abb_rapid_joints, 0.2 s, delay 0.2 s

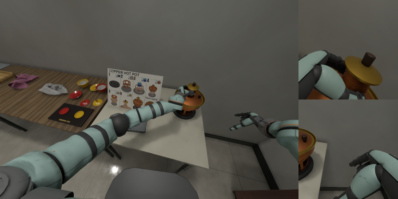R joints -5 53 15 135 70 -93 99, 397 -361 217, 27 39 -88, 82 -58 0, 60, tips 13 -11 103, 13 88 104, 6 36 62. L joints 61 -1 -54 60 -4 -45 156, 607 -193 206, 40 -85 -34, -91 -42 0, 46, tips 13 -9 105, 18 -67 106, 4 -67 106. Torso joints 306. Base. Head 7 43. Camera 108 8 635, 67 9 -73, 12 -99 -1
T_ROB_R: MoveAbsJ [-5.1,53.2,14.6,134.8,69.7,-93.0,98.9], vmax, fine, tool0;
T_ROB_R: g_MoveTo 59.9;
T_ROB_R: Set_thumb [12.7,-10.6,103.2];
T_ROB_R: Set_index [13.0,87.6,104.3];
T_ROB_R: Set_middle [5.5,36.3,62.4];
T_ROB_L: MoveAbsJ [61.3,-0.7,-54.5,59.5,-4.1,-45.1,156.4], vmax, fine, tool0;
T_ROB_L: g_MoveTo 45.7;
T_ROB_L: Set_thumb [12.9,-8.7,105.1];
T_ROB_L: Set_index [17.9,-66.8,106.0];
T_ROB_L: Set_middle [3.5,-67.2,106.0];
Set_torso [306.3];
Set_base [0.0,0.0,0.0];
Set_head [6.8,43.4];

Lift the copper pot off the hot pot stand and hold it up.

T_ROB_R: MoveAbsJ [-5.0,53.2,14.5,134.8,69.7,-93.0,99.0], vmax, fine, tool0;
T_ROB_R: g_MoveTo 60.0;
T_ROB_R: Set_thumb [12.6,-10.3,103.3];
T_ROB_R: Set_index [13.6,89.0,104.3];
T_ROB_R: Set_middle [5.5,36.3,62.2];
T_ROB_L: MoveAbsJ [61.3,-0.7,-54.5,59.5,-3.9,-45.1,156.3], vmax, fine, tool0;
T_ROB_L: g_MoveTo 28.8;
T_ROB_L: Set_thumb [15.6,-45.2,94.6];
T_ROB_L: Set_index [17.4,-43.9,100.3];
T_ROB_L: Set_middle [3.3,-53.7,102.1];
Set_base [0.0,-0.1,0.0];
